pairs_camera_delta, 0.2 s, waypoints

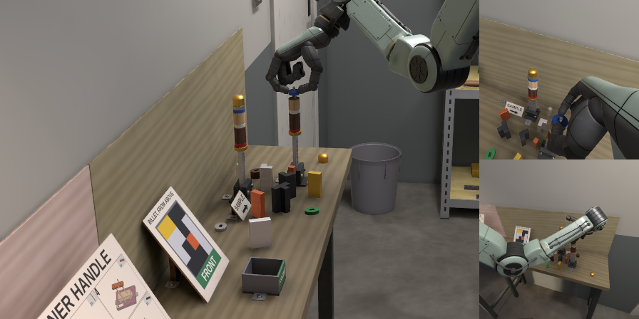R 126 -151 1861, -2 100 -2, -96 -2 28, 10, tips 23 35 129, 24 75 131, 8 54 76, -14 52 67. Camera 748, -5 -93 -36

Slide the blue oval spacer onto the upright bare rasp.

position x=+0 y=+8 z=+3 rotation rx=+0.1 ry=+0.0 rz=+0.1 grip=-10 thumb thumb_x=+0 thumb_y=+4 thumb_z=-2 index index_x=+1 index_y=-6 index_z=-3 middle middle_x=+0 middle_y=+0 middle_z=+0 ring ring_x=+0 ring_y=+0 ring_z=+1
